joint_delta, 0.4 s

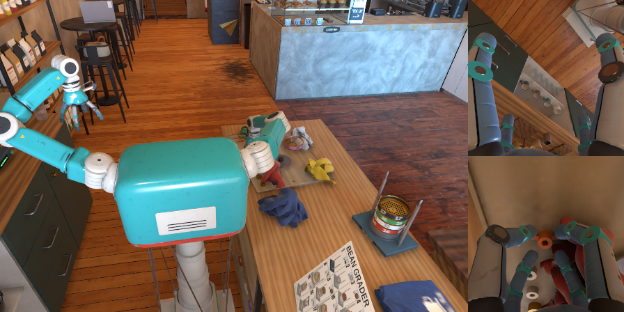R joints 76 49 -103 53 -69 61 -37, 567 -400 35, -1 0 -100, -64 -77 0, 33, tips 0 -23 123, 23 0 123, 0 23 123, -23 0 123. L joints 103 92 -61 108 -57 115 -42, 333 374 462, 0 0 -100, 0 -100 0, 126, tips 0 73 123, 73 0 123, 0 -73 123, -73 0 123. Torso joints 536. Base. Camera -832 -11 1073, 79 -16 -59, -18 -98 2

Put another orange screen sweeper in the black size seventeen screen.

R490491501486499492496501t500500500i500500500m500500500r500500500 B500500500
